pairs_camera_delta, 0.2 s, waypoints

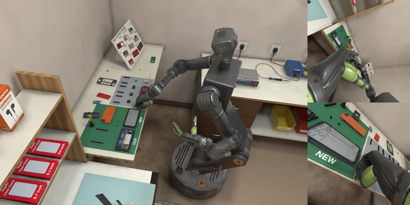R -91 48 1661, -2 71 70, -98 -16 13, 0, tips 18 36 106, 19 54 108, 7 45 65, -10 42 58, -22 41 53. L 166 100 1228, -19 -86 48, 95 -28 -14, 96, tips 15 12 123, 21 -106 124, 4 -106 125, -13 -107 122, -28 -104 102. Base. Camera 1193, 2 -71 -70

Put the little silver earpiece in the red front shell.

R: position x=+0 y=-2 z=-1 grip=+1 thumb thumb_x=+0 thumb_y=+3 thumb_z=-2 index index_x=+0 index_y=-4 index_z=-2 middle middle_x=+0 middle_y=+0 middle_z=+0 ring ring_x=+0 ring_y=+0 ring_z=+0 little little_x=+1 little_y=+0 little_z=-1 | L: position x=+0 y=+0 z=+0 thumb thumb_x=+0 thumb_y=+0 thumb_z=+0 index index_x=+0 index_y=+0 index_z=+0 middle middle_x=+0 middle_y=+0 middle_z=+0 | base forward=+0 left=+0 turn_left=+0.0
